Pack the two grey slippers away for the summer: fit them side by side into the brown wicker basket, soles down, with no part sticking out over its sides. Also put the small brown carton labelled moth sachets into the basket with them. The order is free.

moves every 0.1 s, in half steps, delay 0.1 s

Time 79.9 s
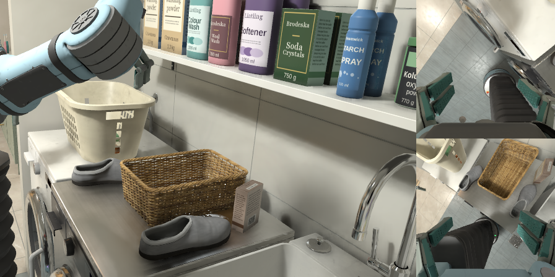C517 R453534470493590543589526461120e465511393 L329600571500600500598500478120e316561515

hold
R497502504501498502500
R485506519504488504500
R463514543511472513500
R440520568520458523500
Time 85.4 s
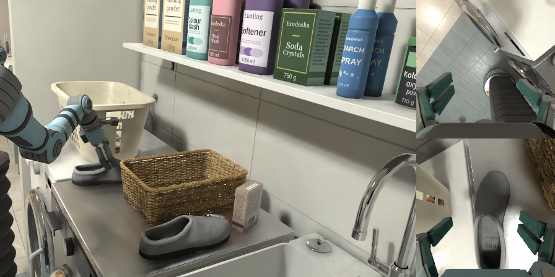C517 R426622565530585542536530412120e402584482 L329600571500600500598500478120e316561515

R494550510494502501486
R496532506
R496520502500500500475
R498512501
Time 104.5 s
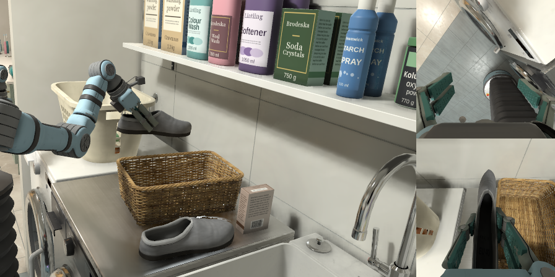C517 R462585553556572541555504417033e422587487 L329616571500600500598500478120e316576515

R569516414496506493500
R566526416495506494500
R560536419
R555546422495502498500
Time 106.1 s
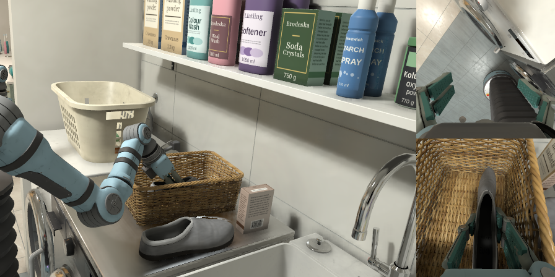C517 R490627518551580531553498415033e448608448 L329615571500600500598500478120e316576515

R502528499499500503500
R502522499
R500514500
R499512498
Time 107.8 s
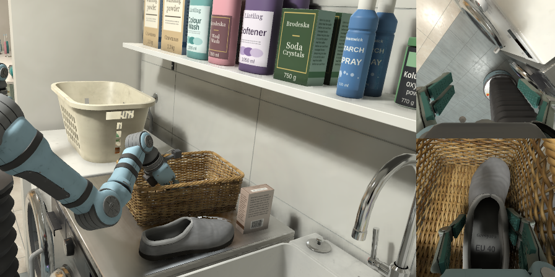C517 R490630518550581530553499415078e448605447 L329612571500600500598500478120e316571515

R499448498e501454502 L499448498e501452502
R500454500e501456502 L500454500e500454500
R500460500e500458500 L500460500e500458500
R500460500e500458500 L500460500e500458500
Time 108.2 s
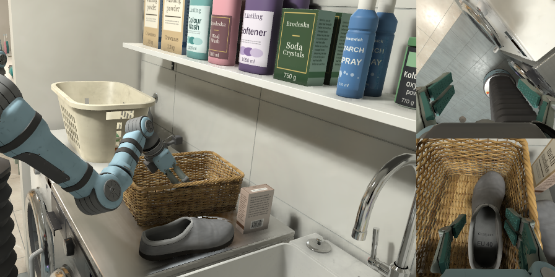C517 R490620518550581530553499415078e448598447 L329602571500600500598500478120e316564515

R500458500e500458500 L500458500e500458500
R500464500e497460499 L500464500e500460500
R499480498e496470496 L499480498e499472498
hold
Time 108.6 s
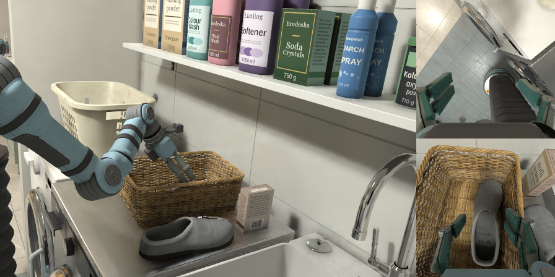C517 R490611518550581530553499415078e448587447 L329593571500600500598500478120e316553515

L500500500
hold
hold
hold
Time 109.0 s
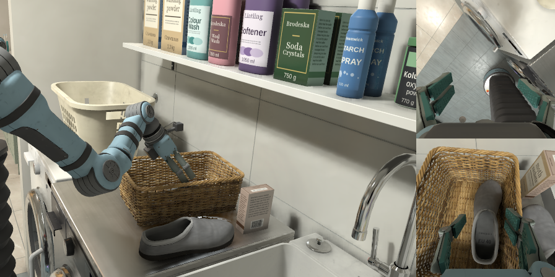C517 R490611518550581530553499415078e448587446 L329593571500600500598500478120e316553515

R502486495
R506472486501504497500
R517462463502508495500
R530462438502510495500
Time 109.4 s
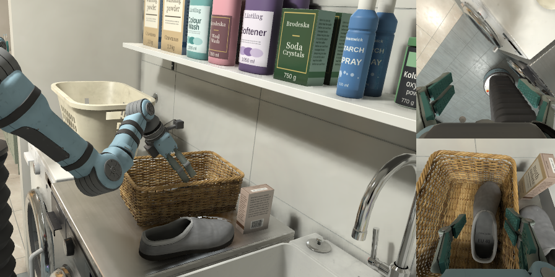C517 R491609516551581530552499415078e449586446 L329593571500600500598500478120e316553515

R539474416502510495500
R546488404499512494540
R549500400499512494540
R545510402497512495539
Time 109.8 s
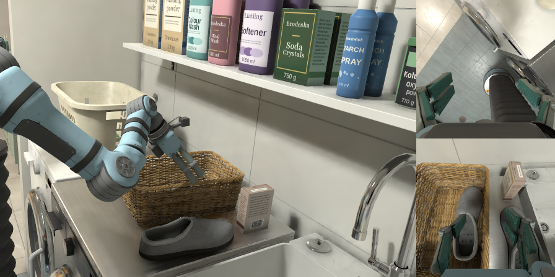C517 R499603498558577526544497410087e465574422 L329593571500600500598500478120e316553515

R534530407496510493500
R523548415497506495500
R507558437500500500500
R493560459502494504500
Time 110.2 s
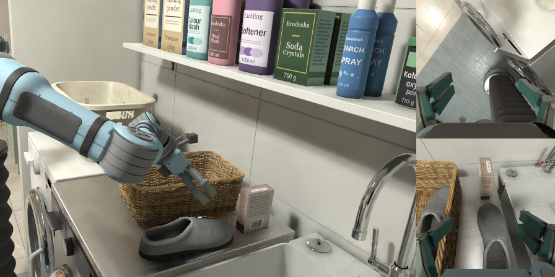C517 R506611479563574523540495408120e473552407 L329593571500600500598500478120e316553515

R490546476502494504500
R494526487500496504500
R496512493
R498506496499498503500
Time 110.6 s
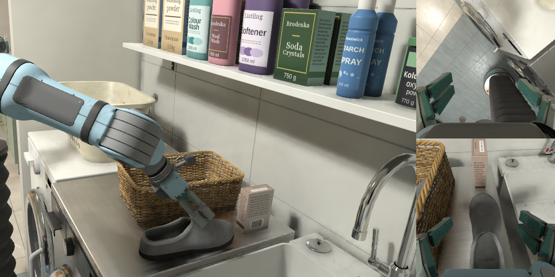C517 R504619475560575527543498410120e473550405 L329593571500600500598500478120e316553515

hold
hold
hold
R498512496
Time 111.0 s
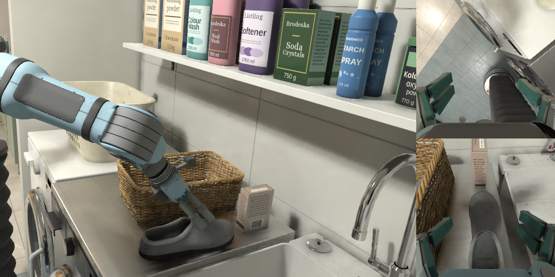C517 R504620474560576527544498410120e474549405 L329593571500600500598500478120e316553515

R495526494501498502500
R491542491502496504500
R490554489502496504500
R492554493501496502500
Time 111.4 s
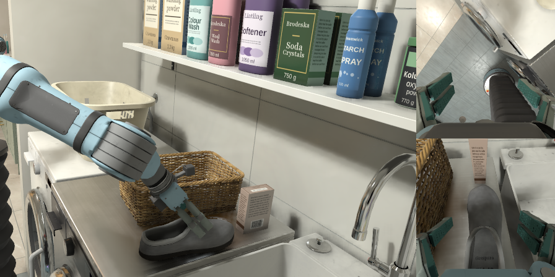C517 R503628473557577529546499411120e469560401 L329593571500600500598500478120e316553515

R494544496500498500486
R496528500
R497518499502500499472
R497510499
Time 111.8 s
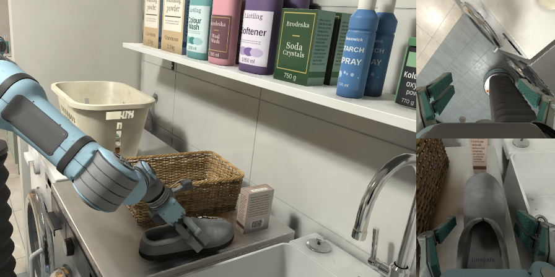C517 R502636472557576530547500411094e463570399 L329593571500600500598500478120e316553515

R497508499
hold
hold
hold
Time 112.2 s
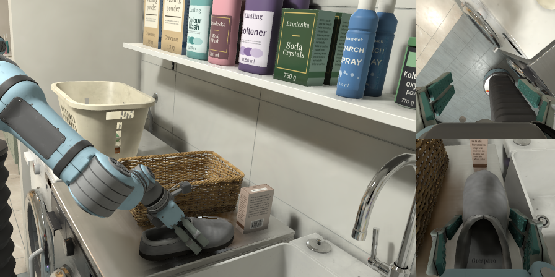C517 R502637472557576530546500411092e462571399 L329593571500600500598500478120e316553515

R500500500500500500460
R500500500500500500460
R500498500500500500460
R500498500500500500467
hold
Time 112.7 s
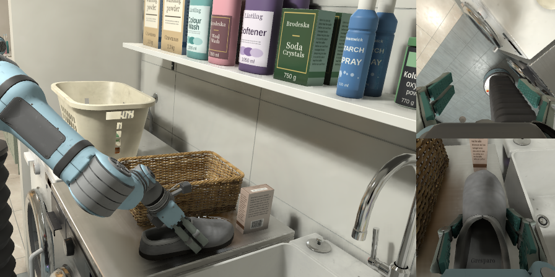C517 R502637472557576530546500411076e463571399 L329593571500600500598500478120e316553515

hold
R499500498500500500490
R499498498500500500490 L500500500
R502498499500500500490
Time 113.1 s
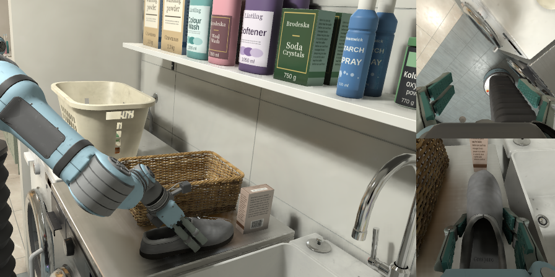C517 R502636472557576530546500411064e463571399 L329593571500600500598500478120e316553515

R503496501500500500490
R502490499500500500490
R502482499500500500490
R500466500500500500490
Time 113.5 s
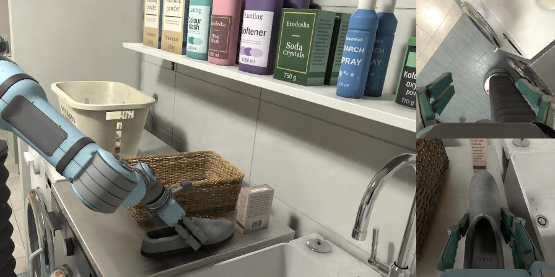C517 R502635472557576530546500411057e464569399 L329593571500600500598500478120e316553515

R499442503500500500490
R497422513497504499490
R495412527494508496490
R497404535491510495490
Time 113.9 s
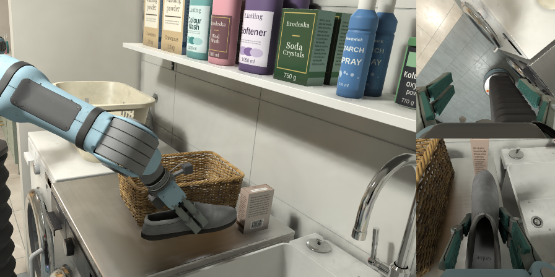C517 R502620475559576527544498410048e473551405 L329593571500600500598500478120e316553515

R499400534491510495471
R501408533494506496500
R503422532
R503442530501502497500
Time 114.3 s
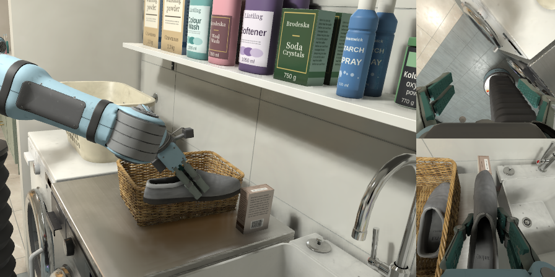C517 R502602481561577520539492408042e474551410 L329593571500600500598500478120e316553515

R502468521
R500484513
R500492509
hold
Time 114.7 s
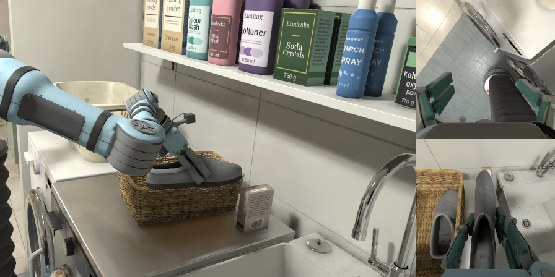C517 R502596485562576519539492408037e473559414 L329593571500600500598500478120e316553515

hold
hold
R500494509502500499500
R501490524504500498500
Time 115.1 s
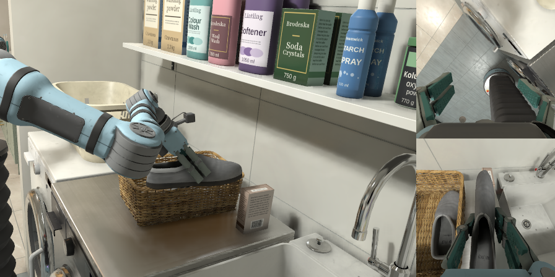C517 R502595486562576520538493408036e472561415 L329593571500600500598500478120e316553515

R498488550505502497500
R491490576508504498500
R480496595509504500500
R473500603509504500500
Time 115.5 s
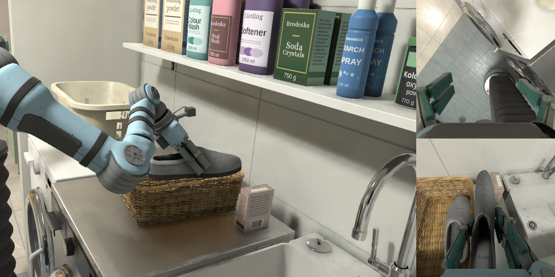C517 R502594497562576521537496407036e465573428 L329593571500600500598500478120e316553515

R466502602
R463504601504500500500
R461508597
R461516593502496499500
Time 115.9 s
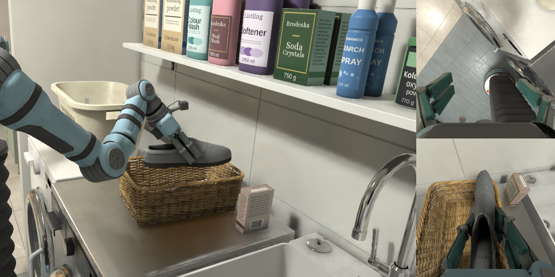C517 R494595522561576522535499406036e445582459 L329593571500600500598500478120e316553515

R460528591504494498500
R464542585504494498500
R471564568504494498500
R480582550
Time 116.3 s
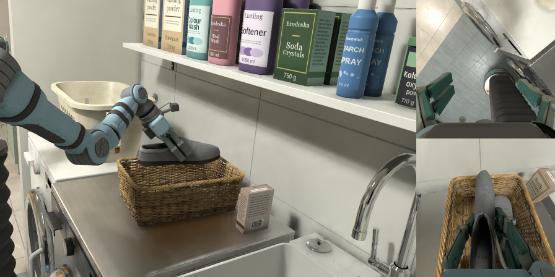C517 R487605539562575523537498407036e433580472 L329593571500600500598500478120e316553515

R489590528
R495588513
R500576504
R500564500503498501500
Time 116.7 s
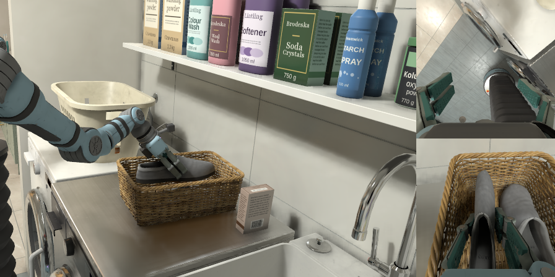C517 R486623544562575525538499408036e430580473 L329593571500600500598500478120e316553515

R499552498
R499540498
R499526498
R499518498
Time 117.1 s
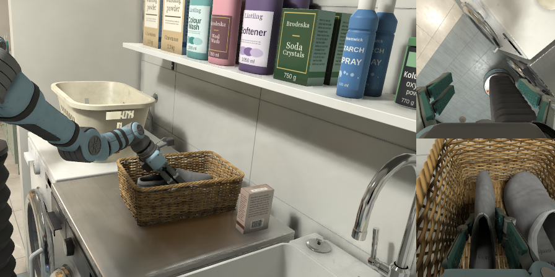C517 R486632544561575526539500408036e429580473 L329593571500600500598500478120e316553515

R499510498
R499508498500500500540
R499510498501500502540
R502508499501500502539
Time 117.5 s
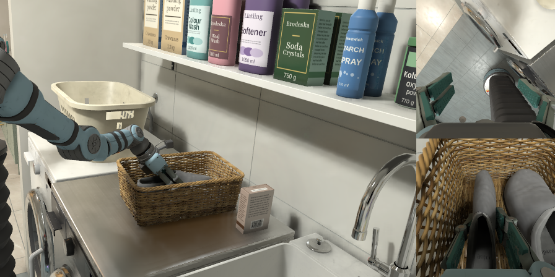C517 R486633544562574526539500408053e429579474 L329593571500600500598500478120e316553515

R504506498
hold
hold
hold
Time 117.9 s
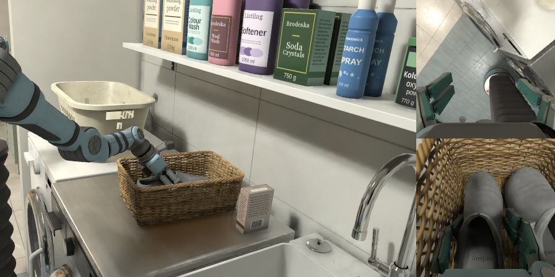C517 R486634544561575526539501408078e429579474 L329593571500600500598500478120e316553515

hold
hold
R500490500
R502478499
R502464499
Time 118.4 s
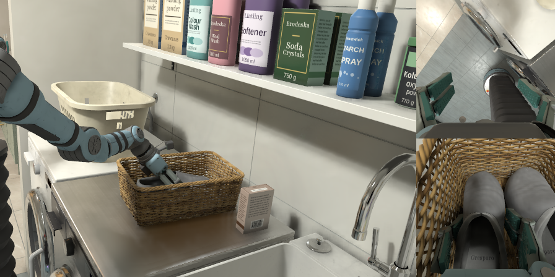C517 R486632544561575526539501408078e430580473 L329593571500600500598500478120e316553515

R503456496
R511442490499500498500
R523432480500500496500
R540430463502500495500
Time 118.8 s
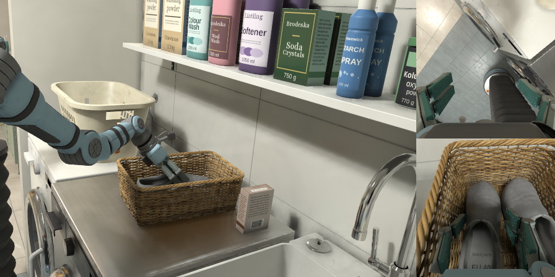C517 R487624543561575526539500408078e431581471 L329593571500600500598500478120e316553515

R552430447504500494518
R559436439505500491500
R565442432505498488500
R569456428505498487500
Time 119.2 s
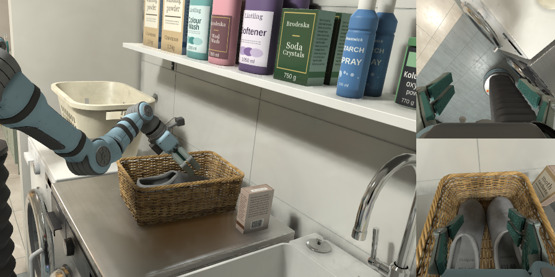C517 R498607531565570530540501408096e443584458 L329593571500600500598500478120e316553515

R571470422505500487500
R570482421507500488500
R570494416508498485500
R568506417506498486500
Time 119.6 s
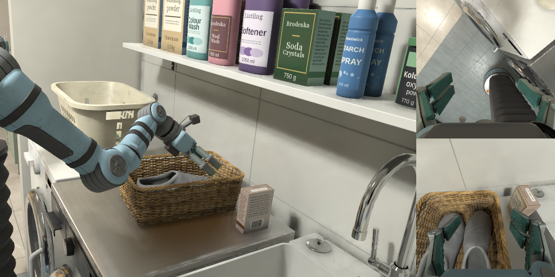C517 R513602515571562534542502409096e457582437 L329593571500600500598500478120e316553515

R566514421506498486500
R558522431505498487500
R547528446504498489500
R530522465503500492500
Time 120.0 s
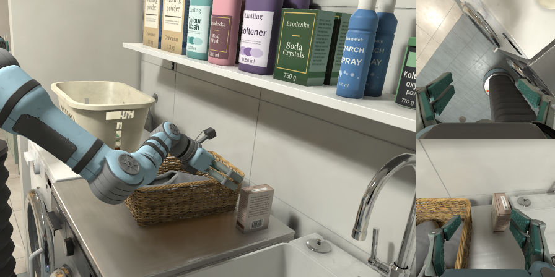C517 R525605500575554538544502410096e464576421 L329593571500600500598500478120e316553515

R515516481502500495500
R507508492
R504506496
hold
